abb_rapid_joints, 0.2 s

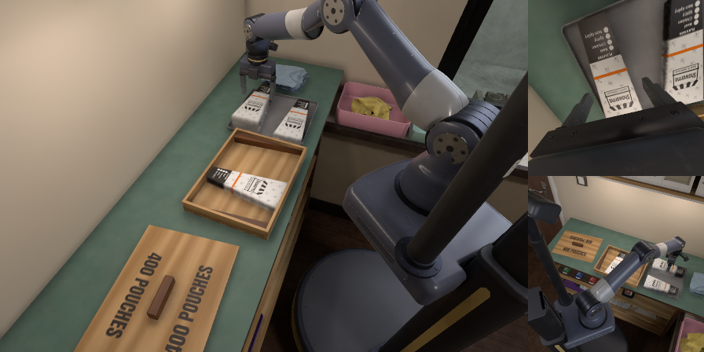R joints -16 71 40 0 70 61, 674 172 868, -1 -1 -100, -71 -70 1, 92. Torso joints 536. Base. Camera -203 573 1493, 60 -30 -74, -42 -91 2
MoveAbsJ [-15.7,70.7,39.9,-0.2,69.7,61.1], vmax, fine, tool0;
g_MoveTo 92.3;
Set_torso [535.8];
Set_base [0.0,0.0,0.0];

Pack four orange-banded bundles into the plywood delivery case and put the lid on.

MoveAbsJ [-16.1,71.6,39.3,-0.3,69.6,61.5], vmax, fine, tool0;
g_MoveTo 89.2;
Set_base [0.1,0.0,0.0];
